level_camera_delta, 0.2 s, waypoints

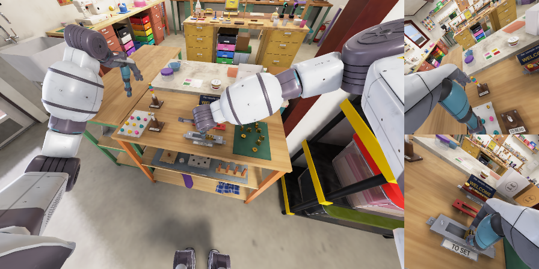R 15 588 469, -2 100 -5, 27 6 96, 3, tips 21 42 153, 24 75 155, 9 55 79. L -341 378 616, 0 100 0, -6 0 -100, 119, tips 21 13 152, 30 -130 154, 6 -130 154. Base. Camera 1477, 0 79 62, 100 0 0

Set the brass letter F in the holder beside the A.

R500504498506500499497t502514496i502487496m500500500 L500500500 B500500500
